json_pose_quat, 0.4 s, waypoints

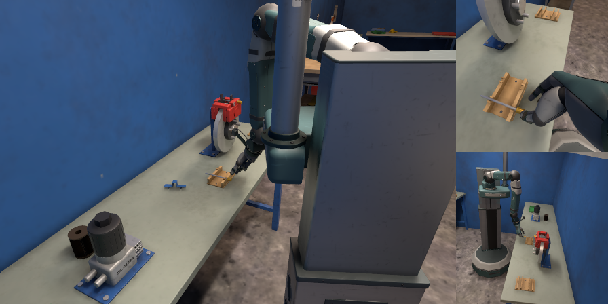R 420 293 63, -14 61 -78, 82 -37 -43, 16, tips 15 25 124, 15 68 126, 7 44 74. Base. Camera -575 241 671, 88 7 -46, 7 -100 -1
{"arm": {"position": [0.420, 0.293, 0.063], "rotation": [0.317, -0.822, -0.464, -0.094], "gripper": 0.016, "thumb": [0.015, 0.025, 0.124], "index": [0.015, 0.068, 0.126], "middle": [0.007, 0.044, 0.074]}, "base": [0.000, 0.000, 0.000]}

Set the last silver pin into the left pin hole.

{"arm": {"position": [0.419, 0.308, 0.053], "rotation": [0.316, -0.825, -0.459, -0.098], "gripper": 0.015, "index": [0.016, 0.068, 0.125], "middle": [0.007, 0.043, 0.074]}, "base": [0.000, 0.000, 0.001]}
